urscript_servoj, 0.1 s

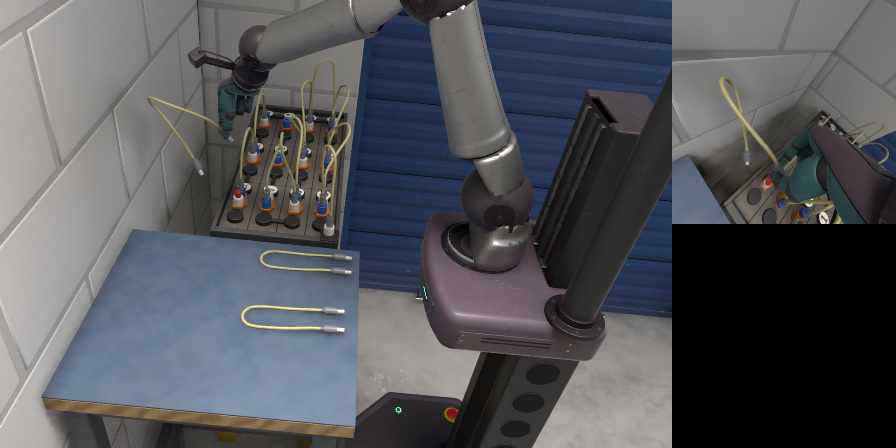R joints 5 27 -25 95 -12 29 56, 561 -256 223, 14 11 -98, 38 -92 -5, 3, tips 16 34 124, 16 59 125, 7 45 63, -10 43 56, -22 42 51. Torso joints 716. Base. Camera 332 763 792, -2 -79 -61, -100 -5 9
servoj([0.0817, 0.4723, -0.4315, 1.6610, -0.2081, 0.5126, 0.9831])
rq_move(248)
set_thumb([0.016, 0.034, 0.124])
set_index([0.016, 0.059, 0.125])
set_middle([0.007, 0.045, 0.063])
set_ring([-0.010, 0.043, 0.056])
set_little([-0.022, 0.042, 0.051])
set_torso([0.716])
set_base([0.000, 0.000, 0.0000])

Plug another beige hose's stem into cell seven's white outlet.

servoj([0.2462, 0.4617, -0.3336, 1.6835, -0.1210, 0.3903, 0.8365])
rq_move(254)
set_thumb([0.016, 0.046, 0.120])
set_index([0.018, 0.047, 0.121])
set_base([0.000, 0.000, -0.0001])
